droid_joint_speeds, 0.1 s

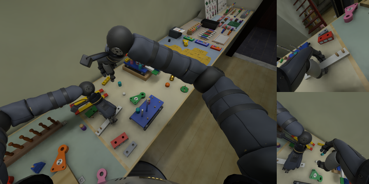R joints 77 5 -66 98 54 -86 40, 491 130 274, 0 0 -100, 73 68 0, 33, tips 15 23 124, 24 71 125, 7 71 125, -10 41 66, -21 39 59. L joints 55 49 -80 97 103 -70 -84, 403 166 16, -1 0 -100, 53 85 0, 21, tips 15 -27 124, 24 -63 125, 6 -64 125, -10 -43 56, -22 -42 51. Torso joints 676. Base. Head 0 52. Camera 126 0 621, 62 0 -78, 0 -100 0

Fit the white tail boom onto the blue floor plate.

[0.00, 0.00, 0.00, 0.00, 0.00, 0.00, 0.00, 0.66, 0.000, 0.000, 0.000, 0.000, 0.000, 0.000, 0.000, 0.000, 0.000, 0.000, 0.000, 0.000, 0.000, 0.000, 0.000, 0.00, 0.00, 0.00, 0.00, 0.00, 0.00, 0.00, 0.93, -0.009, 0.066, 0.020, 0.007, -0.031, 0.009, 0.002, -0.029, 0.013, 0.000, 0.000, 0.000, 0.000, 0.000, 0.000, 0.000, 0.000, 0.000, 0.00, 0.00, 0.00]
